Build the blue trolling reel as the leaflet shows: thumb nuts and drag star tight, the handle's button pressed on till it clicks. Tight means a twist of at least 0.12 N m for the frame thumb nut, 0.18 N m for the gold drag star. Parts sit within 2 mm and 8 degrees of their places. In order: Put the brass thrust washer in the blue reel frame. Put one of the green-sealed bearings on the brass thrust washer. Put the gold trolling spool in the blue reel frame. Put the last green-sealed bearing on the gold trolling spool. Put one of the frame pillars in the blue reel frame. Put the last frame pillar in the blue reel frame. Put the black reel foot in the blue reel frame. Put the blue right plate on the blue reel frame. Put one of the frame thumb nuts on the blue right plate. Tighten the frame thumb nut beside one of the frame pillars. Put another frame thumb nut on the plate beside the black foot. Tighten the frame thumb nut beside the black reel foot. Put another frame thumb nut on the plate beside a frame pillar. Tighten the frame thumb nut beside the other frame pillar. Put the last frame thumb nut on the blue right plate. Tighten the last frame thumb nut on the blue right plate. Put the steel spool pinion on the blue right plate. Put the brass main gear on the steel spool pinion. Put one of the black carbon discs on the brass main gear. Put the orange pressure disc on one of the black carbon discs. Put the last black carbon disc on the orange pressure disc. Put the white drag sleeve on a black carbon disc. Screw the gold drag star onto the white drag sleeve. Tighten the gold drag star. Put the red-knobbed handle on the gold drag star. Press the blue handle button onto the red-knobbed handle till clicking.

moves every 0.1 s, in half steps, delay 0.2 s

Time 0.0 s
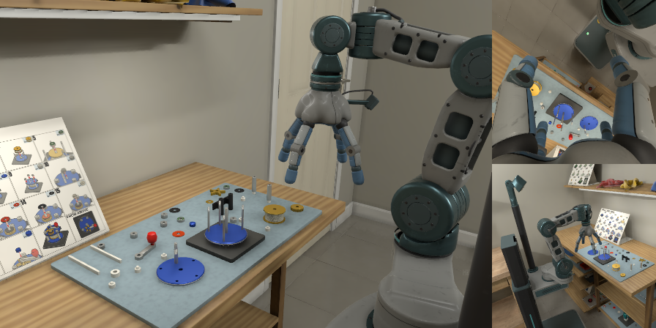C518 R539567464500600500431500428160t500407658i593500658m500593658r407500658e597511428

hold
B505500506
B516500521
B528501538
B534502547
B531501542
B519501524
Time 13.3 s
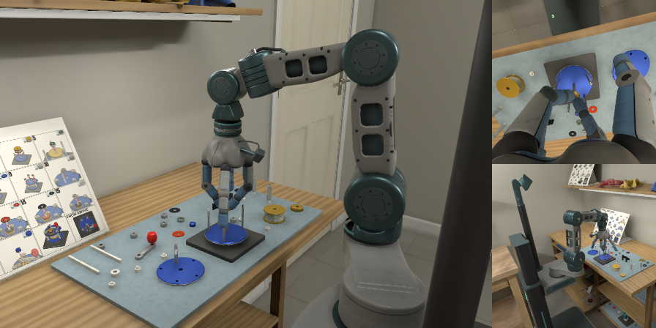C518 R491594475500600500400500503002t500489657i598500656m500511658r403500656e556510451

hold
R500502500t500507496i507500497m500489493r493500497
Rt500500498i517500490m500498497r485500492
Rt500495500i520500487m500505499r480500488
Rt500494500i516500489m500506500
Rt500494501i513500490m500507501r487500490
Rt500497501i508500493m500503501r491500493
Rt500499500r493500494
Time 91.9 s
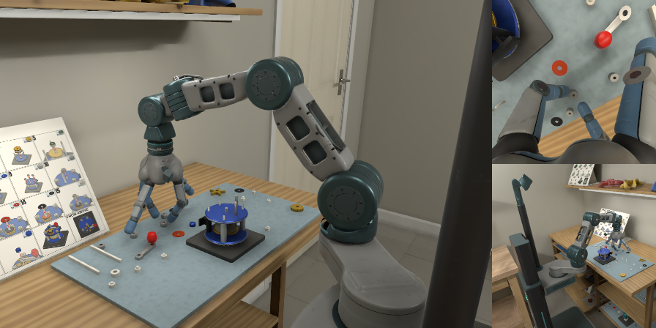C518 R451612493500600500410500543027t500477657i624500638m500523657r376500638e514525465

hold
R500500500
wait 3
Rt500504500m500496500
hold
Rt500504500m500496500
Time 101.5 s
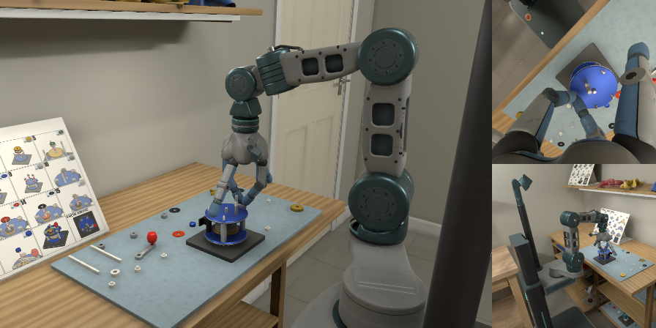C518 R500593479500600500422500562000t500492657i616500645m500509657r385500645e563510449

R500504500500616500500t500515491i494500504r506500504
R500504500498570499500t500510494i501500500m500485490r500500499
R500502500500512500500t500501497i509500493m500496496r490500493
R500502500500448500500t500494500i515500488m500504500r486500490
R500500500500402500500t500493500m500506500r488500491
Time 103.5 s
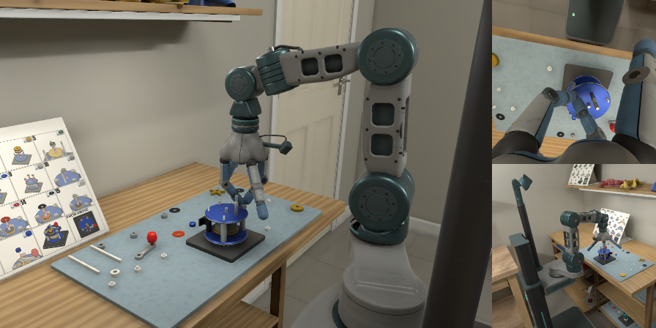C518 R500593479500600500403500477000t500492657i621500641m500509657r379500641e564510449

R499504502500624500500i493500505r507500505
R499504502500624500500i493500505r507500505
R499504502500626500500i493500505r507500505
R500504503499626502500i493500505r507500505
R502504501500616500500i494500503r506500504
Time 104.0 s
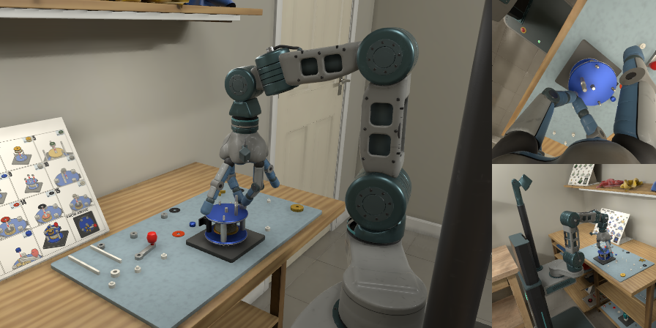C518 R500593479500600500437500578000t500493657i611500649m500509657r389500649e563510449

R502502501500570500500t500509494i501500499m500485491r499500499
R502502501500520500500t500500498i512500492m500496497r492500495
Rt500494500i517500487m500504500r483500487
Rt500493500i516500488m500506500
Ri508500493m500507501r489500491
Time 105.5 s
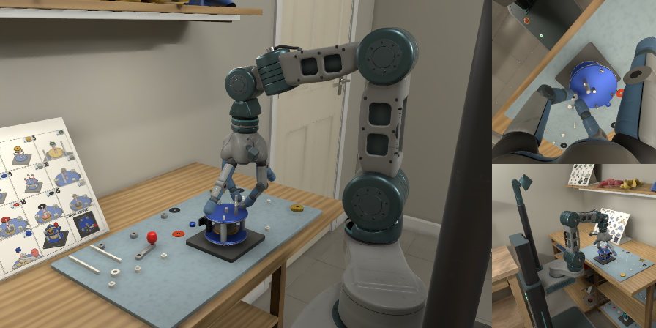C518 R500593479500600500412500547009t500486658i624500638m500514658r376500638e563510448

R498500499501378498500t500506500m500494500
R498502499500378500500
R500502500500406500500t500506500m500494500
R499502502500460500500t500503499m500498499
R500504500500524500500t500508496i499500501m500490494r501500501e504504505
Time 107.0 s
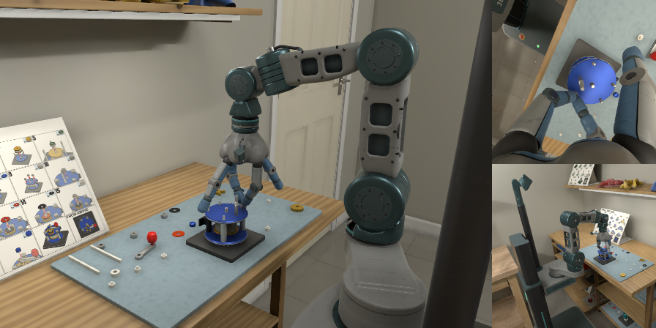C518 R500593479500600500446500584000t500493657i610500649m500509657r390500649e563510449

R500502500500542500500t500505496i507500495m500490494r493500495
R500502500499478502500t500497499i514500490m500501499r484500489
R499502502500422500500t500494500i517500487m500505500r485500488
R500500500500390500500t500493501i513500490m500506501
R500500500500378500500t500495501m500506501r493500494
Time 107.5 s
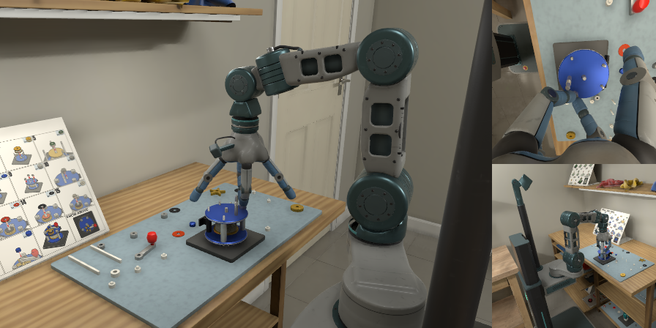C518 R500593479500600500480500598000t500491656i614500646m500509657r385500646e563510449

R500500500500376500500t500498500m500502500
R500500500502378501500
R500500500502378501500
R500500500500378500500
R500500500501378498500t500504500m500496500
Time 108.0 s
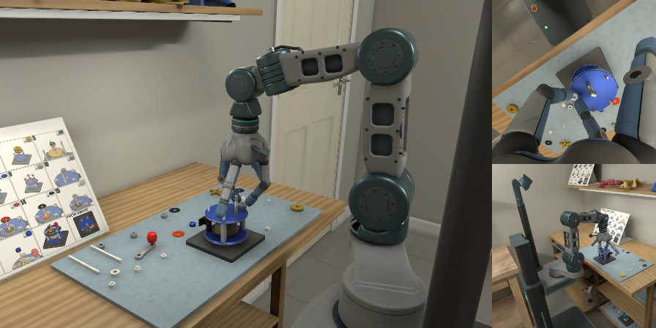C518 R500593479499600500404499527010t500486657i624500638m500514657r376500638e563510449

R500502500501378498500
R500502500500406500500t500504500m500496500
R500500500500460500500t500504500m500496500
R500500500500524500500t500505500m500495500
R501502498500580500500
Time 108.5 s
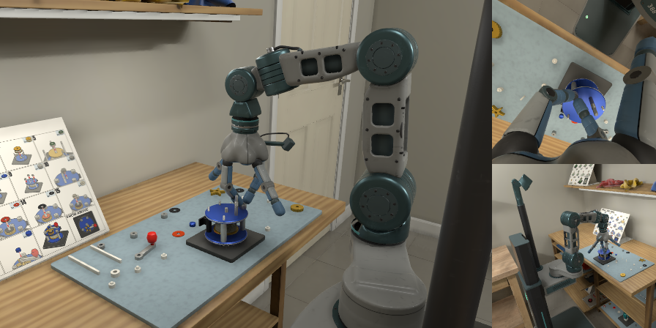C518 R500593480500600499423499436003t500489657i624500638m500511657r376500638e563510449

R500504500500614500500t500503498m500494497
R500504500500624500500t500508495i497500503m500487492r503500503
R500504500498626499500t500513492i493500506m500480487r507500506
R500504500498626499500t500514492i493500506m500479487r507500506e501502506
R500504500500626500500i493500506r507500506
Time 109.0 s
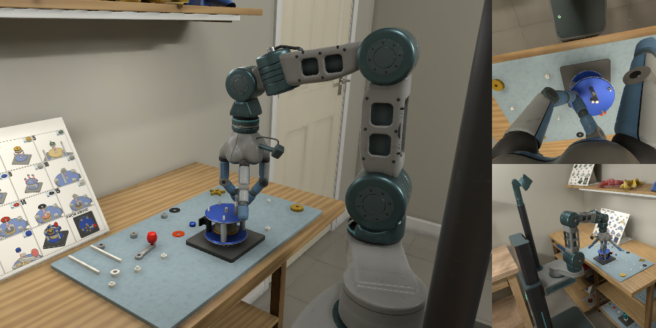C518 R500593480499600500401499510000t500492657i623500639m500508657r377500639e563510449

R501504498500624500500i493500505r507500505
R500504500498626499500i493500505r507500505
R500504500498626499500i493500505r507500505
R500502500500596500500t500512493i497500502m500481488r503500502
R500502500500542500500t500505496i505500497m500491494r495500497
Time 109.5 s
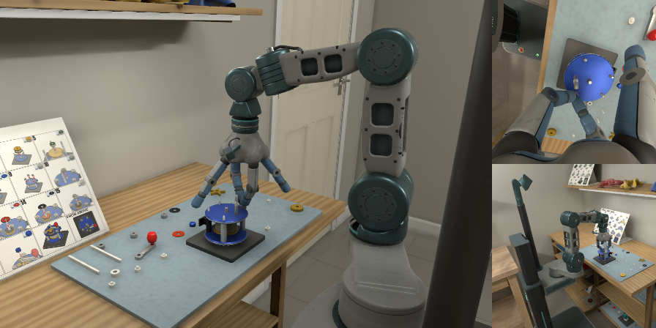C518 R500593480500600500467500594000t500492657i612500648m500508657r388500648e563510449

R500502500500478500500t500497499i511500491m500502498r489500491
R500502500500422500500t500494500m500506500r489500491
R500500500500390500500t500494501i508500493m500507501
R500498500500378500500i506500495m500505502r495500495
R500500500500376500500t500499501m500502501
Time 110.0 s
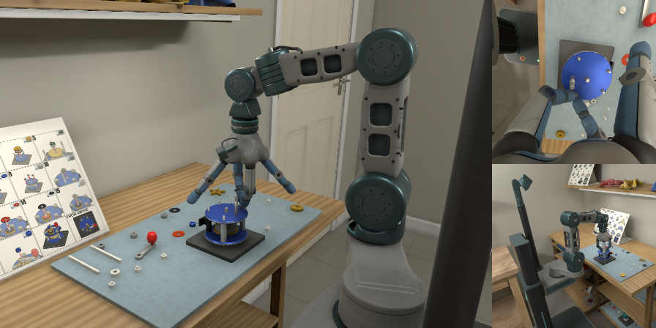C518 R500593480500600500461500592004t500488657i620500642m500511656r380500642e563510449

R500500500500378500500
R500500500500378500500
R500500500500378500500
R500500500500378500500t500506500m500495500
R500502500500378500500
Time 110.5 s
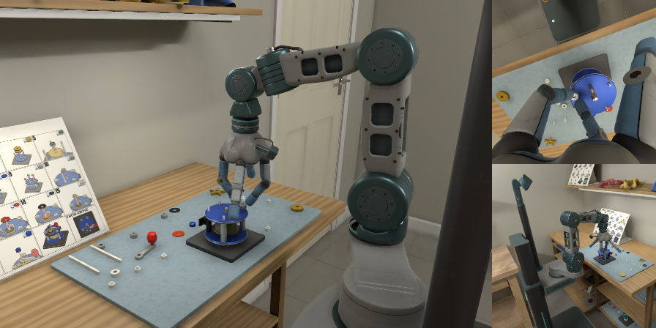C518 R500593480500600500400500505009t500486658i624500638m500514658r376500639e563510449

R498502499502406501500t500506500m500494500
R498502499502460501500t500505499m500494499
R500502500501524498500t500507496i499500501m500491495
R500504500500580497500t500512493i496500503m500484490r504500503
R500504500500614500500t500515491i493500506m500478486r507500506
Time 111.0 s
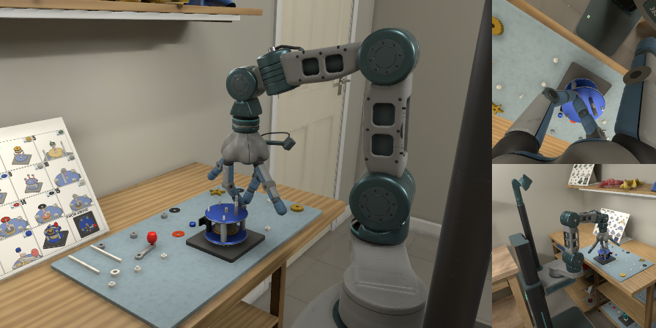C518 R500593480499600500419500442000t500492658i624500638m500509658r376500639e563510449

R500504500500624500500e503502502
R500504500500626500500i493500505r507500505
R500504500500626500500i493500505r507500505
R500504500499626502500i493500505r507500505
R500504500499626502500i493500505r507500505
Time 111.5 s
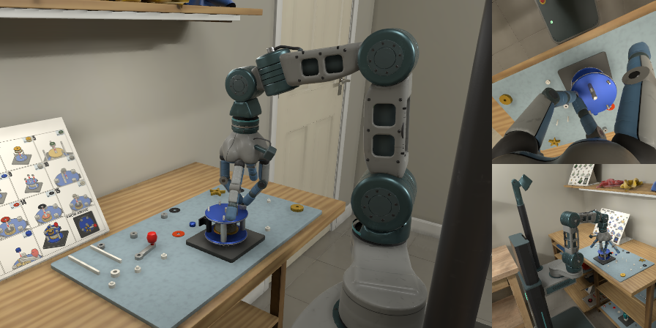C518 R500593479500600500405500532000t500492657i616500645m500509657r384500645e563510449

R500504500500626500500i493500505r507500505
R499504502498624499500i493500504r507500504
R499504502498594499500t500513492i497500502m500480488r503500502
Rt500506496i506500496m500490494r493500496
R500502500500508500500t500497499i514500490m500501499r486500490
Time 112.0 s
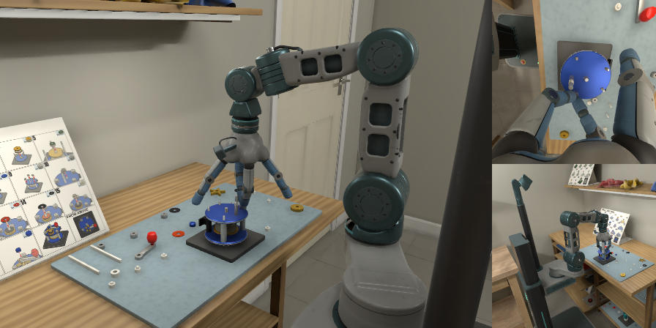C518 R500593479500600500486500599000t500492658i606500652m500508657r394500652e563510449

Rt500494500i517500488m500506500r486500490
R500502500t500493500i513500490m500507500
Rt500496501m500507501r494500494
Rr495500495
R500500500500492500500m500501500
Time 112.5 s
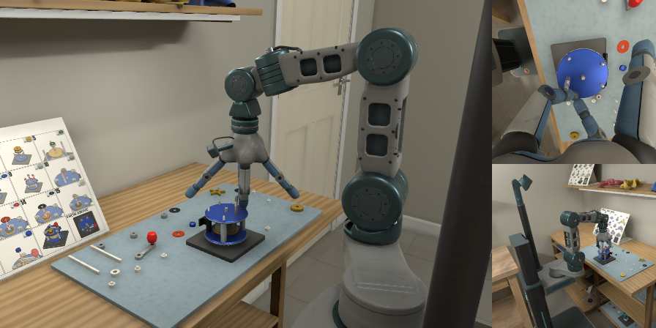C518 R500594479500600500494500600008t500486657i622500640m500513657r380500642e563510449

R500498500500450500500i501500499m500499500
R500498500502404501500
R500500500502382501500
R500500500500378500500
R500500500500378500500
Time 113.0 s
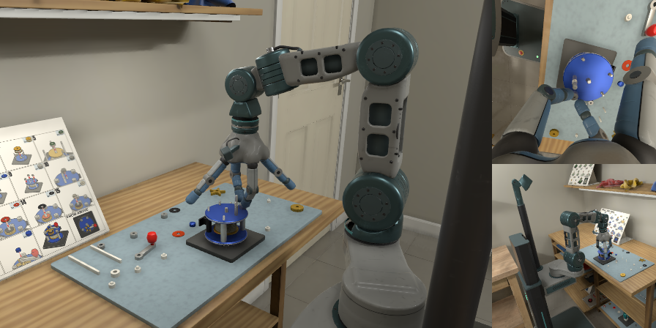C518 R500593480500600500451500587010t500486658i624500638m500514657r376500638e563510448

R500500500500376500500
R500500500500376500500
R500500500501378498500t500505500m500495500
R500500500503378500500
R498500499502386501500t500506500m500495500
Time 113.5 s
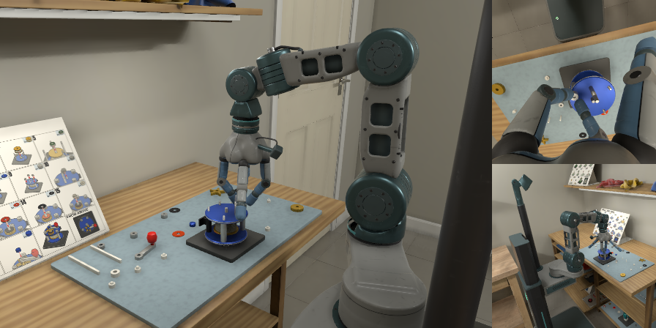C518 R500593480499600499400499493009t500486658i624500638m500514657r376500638e563510449

R500502500500434500500t500505500m500495500
R500504500500492500500t500503498m500497498
R498504499500554500500t500508496i498500502m500488494r502500502
R498504499500598500500t500513492i494500505m500481488r506500505e499502504
R499502502498620499500t500514492i493500506m500479487r507500506
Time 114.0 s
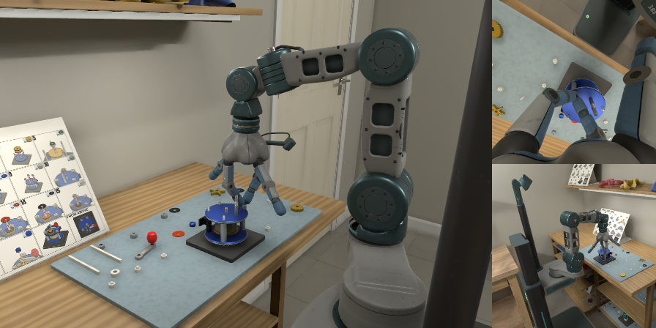C518 R501593480499600500419499441000t500492658i624500638m500509658r376500638e564510449

R500504500500626500500i493500506r507500506
R499504502500626500500i493500505r507500505
R499504502500626500500i493500505r507500505
R499504502499626502500i493500505r507500505
R499504502499626502500i493500505r507500505
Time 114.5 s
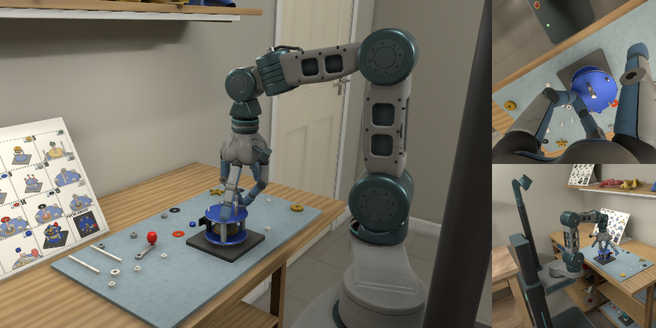C518 R500593479500600500415500553000t500492657i614500647m500509657r387500647e563510449

R502504501500626500500i493500505r507500505
R502504501498616499500i494500504r506500504
R502502501500570500500t500509494i501500499m500485491r499500499
R502502501500512500500t500501498i508500494m500496497r492500494
R502502501500448500500t500495500i517500487m500504500r483500487
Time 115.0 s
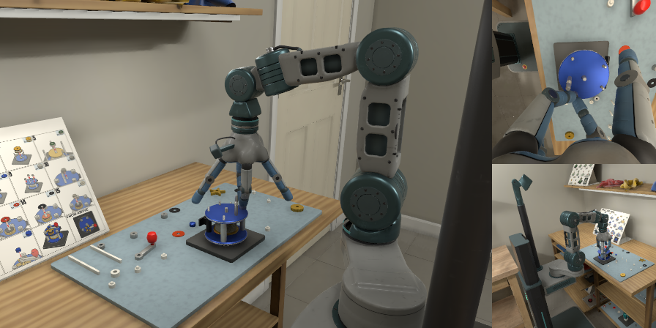C518 R500593479500600500493500600000t500492657i605500652m500509657r395500652e563510448

R502500501500402500500t500494500i516500488m500506500r484500488
R500500500500382500500t500494501m500507501
R498500499500378500500m500504501
R498500499500376500500i502500498r498500498
R500500500500376500500
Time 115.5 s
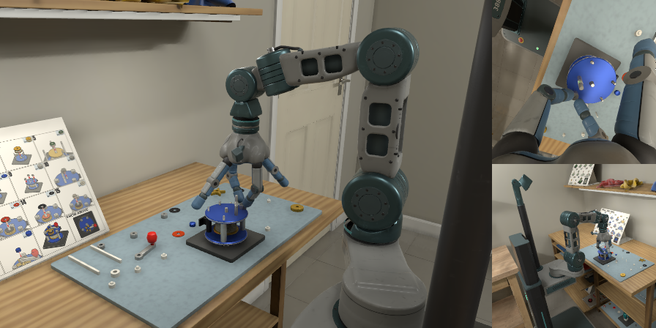C518 R500593480500600500433500574009t500486657i623500639m500514657r377500639e563510448

R500500500500378500500t500501500
R500500500502378501500t500505500m500495500
R500500500502378501500
R500502500503388500500t500505500m500494500
R500502500501434498500t500505500m500494500
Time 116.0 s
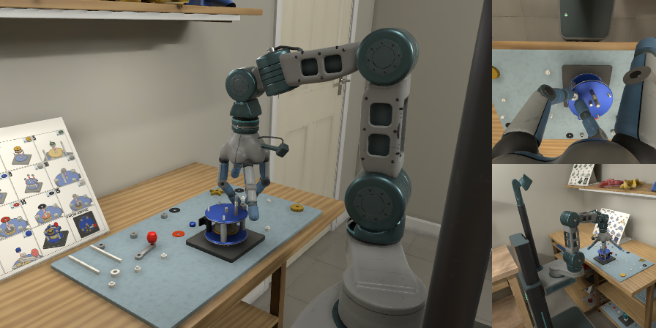C518 R500593479499600499404499471006t500488658i624500638m500513658r376500638e563510449

R500502500500490500500t500503498m500495497
R500504500500554500500t500509495i498500502m500486492r502500502e504502505
R500504500500600500500t500514492i494500505m500479487r506500505
R501502498500620500500t500515492i493500506m500478487r507500506
R501502498498624499500i493500506r507500506
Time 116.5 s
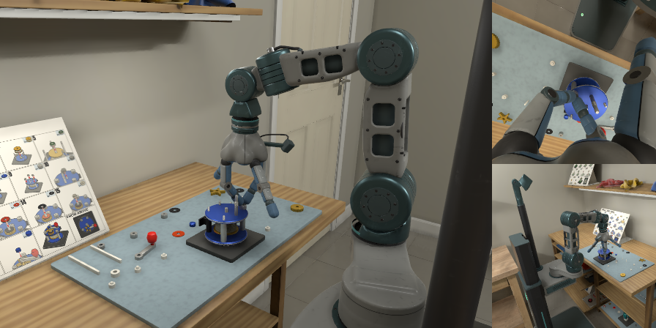C518 R500593480499600500410500457000t500492657i623500639m500508657r377500639e564510449

R501504498498626499500i493500505m500478486r507500505
R501504498498626499500i493500505r507500505
R500504500500624500500i493500505r507500505
R500504500500624500500i493500505r507500505
R500504500499626502500i493500505r507500505
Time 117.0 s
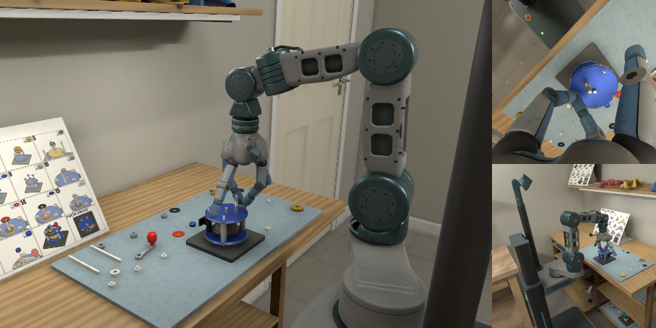C518 R500593480500600500422500562000t500492657i613500647m500508658r388500647e563510449

R500504500497616500500i494500504r506500504
R498504499498568499500t500510494i501500499m500485490r499500499
R498502499500512500500t500501497i507500495m500496496r489500492
R500502500500448500500t500495500i516500488m500505500r487500491
R500502500500402500500t500494500i515500488m500506500r488500491
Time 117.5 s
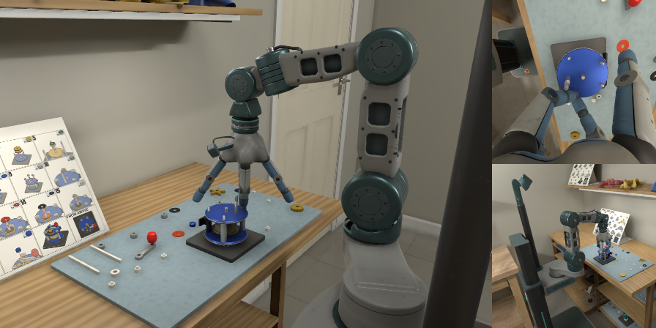C518 R500593479500600500495500600000t500492657i606500652m500508657r394500652e563510448

R498500499500382500500i511500491m500507501r490500492
R500500500500378500500i507500494r493500494
R500500500500376500500m500502501
R500500500500376500500
R500500500500378500500m500499500
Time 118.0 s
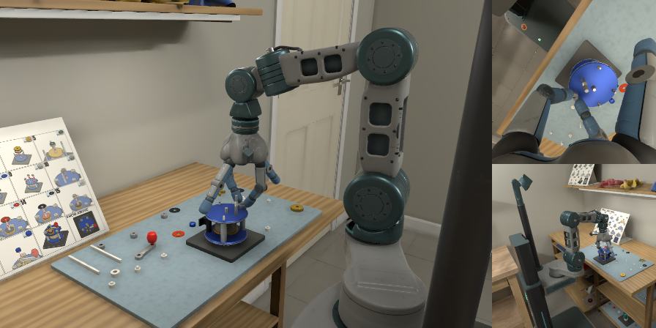C518 R500594479500600500418500557010t500486657i623500639m500515657r378500640e563510449

R500500500500378500500t500504501m500494500r499500499
R500500500502378501500
R500502500502386501500t500505500m500494500
R500502500500434500500t500506499m500494499
R500502500501492498500t500505498i499500501m500493497
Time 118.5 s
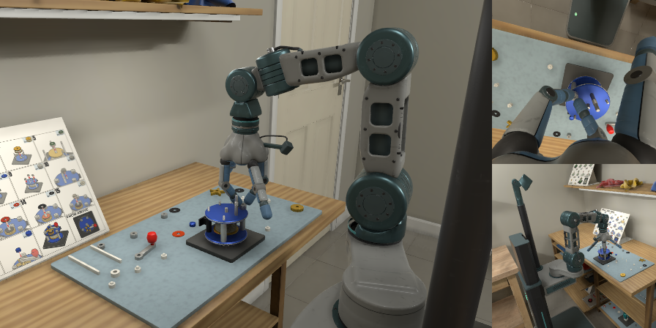C518 R500593480499600500413499451004t500489658i625500638m500511658r376500638e563510449

R500504500501554498500t500510495i496500503m500486492r503500503
R501504498500598500500t500513492i493500506m500479487r506500506e502504504
R500504500498622499500t500514491m500478486r507500506
R500504500500626500500i493500505r508500506
R500504500498626499500i493500505r507500506
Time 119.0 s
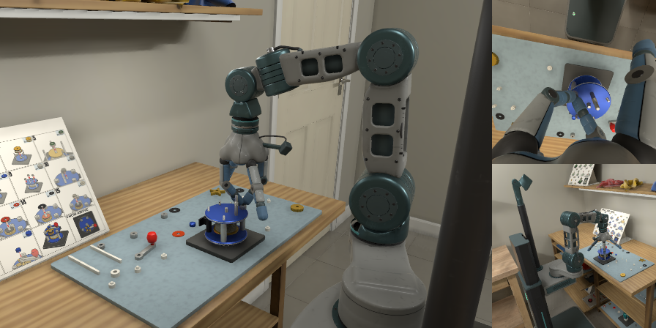C518 R500593480499600500403500477000t500492657i620500641m500508658r380500642e564510449

R500504500500626500500i493500505r507500505
R500504500500626500500i493500505r507500505
R500504500500626500500i493500505r506500504
R500504500499624502500i493500504r506500504
R500504500497616500500t500514492i494500503m500479487
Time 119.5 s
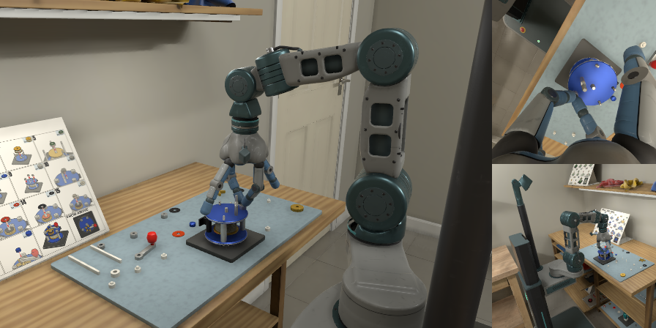C518 R500593480500600501437499578000t500492657i611500649m500508657r390500649e563510449

R500502500498570499500t500510494i501500499m500485490r498500498
R500502500500520500500t500501498i511500493m500497497r490500493
Rt500495500i519500487m500505500r483500487
R500502500500498500500t500494501m500507501r485500488
Rt500495501i510500492m500507501
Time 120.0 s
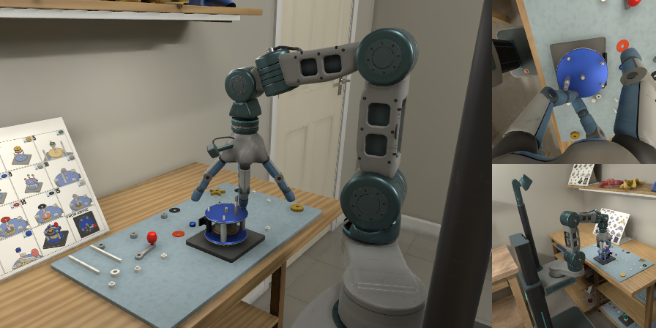C518 R500594480500600500495500600000t500491657i611500648m500508657r389500648e563510448

Rm500506501
hold
R500500500500474500500m500501500
R500498500500426500500m500499500
R500498500500390500500
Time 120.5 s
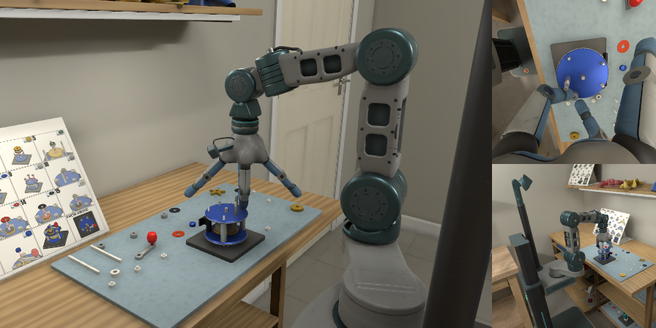C518 R500594480500600500492500600010t500486657i624500639m500515657r376500638e563510448

R500498500500378500500
R500500500500378500500
R500500500500378500500
R500500500500378500500
R498500499500376500500
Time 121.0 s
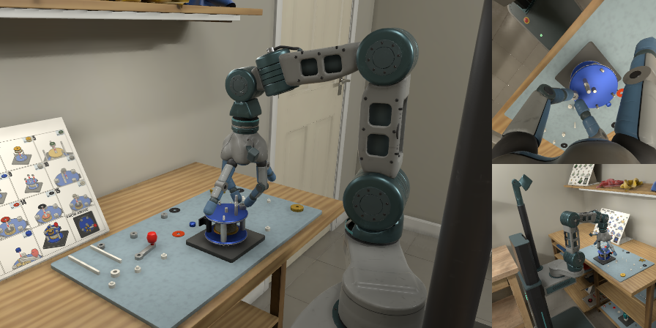C518 R500593480500600500412500548009t500486657i624500638m500514657r376500638e563510449

R500500500502376501500t500505500m500495500
R500502500502378501500
R501502498501408498500t500505500m500495500
R498502499501460498500t500505500m500495500
R500502500500524500500t500503499m500496498
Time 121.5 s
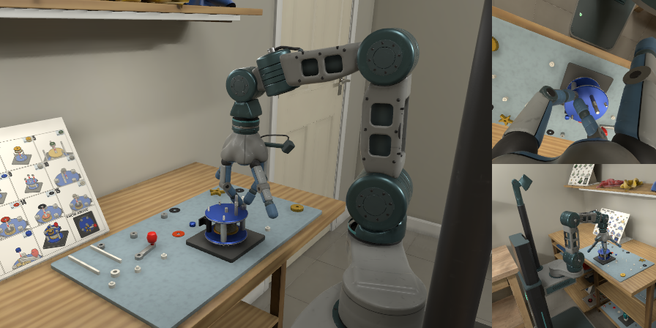C518 R500594480499600500418499443002t500490658i624500638m500511658r376500638e563510449

R500502500500580500500t500508495i498500502m500488493r504500503e504502505
R500504500500614500500t500513492i494500505m500480488r506500505
R501502498500624500500t500515492i493500506m500478487r507500506
R501502498498624499500i493500506r507500505
R501502498498624499500i493500505r507500505
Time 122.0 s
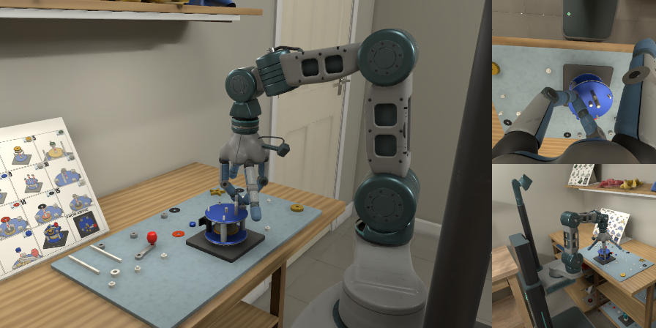C518 R500593480499600501401499489000t500492657i621500641m500508657r380500641e563510450

R501504498499624502500i493500505r507500505
R500504497500626500500i493500505r507500505
R498504499500624500500i493500505r507500504
R498504499498624499500t500514491i493500505r507500504
R498504499499594502500t500513492i496500502m500481487r503500502
